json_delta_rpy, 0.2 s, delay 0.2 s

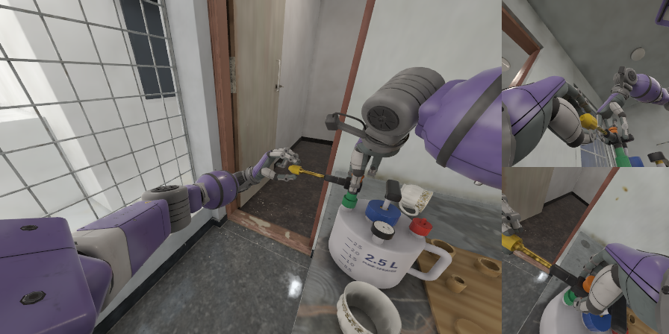R 620 92 219, 0 -1 -100, 99 14 0, 35, tips 15 22 124, 24 73 125, 6 72 125, -10 40 66. L 603 244 210, 14 -99 2, -18 -5 -98, 30, tips 14 -24 124, 24 -69 126, 6 -69 125, -10 -41 61. Base. Head 40 28. Camera 192 59 447, 68 57 -47, 64 -76 0

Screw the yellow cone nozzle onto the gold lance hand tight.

{"right": {"position": {"x": 0.5, "y": -0.4, "z": 0.1}}, "left": {"rotation": {"roll": -2.2, "pitch": 15.0, "yaw": -0.5}, "ring": {"ring_x": 0.0, "ring_y": 0.0, "ring_z": 1.1}}}
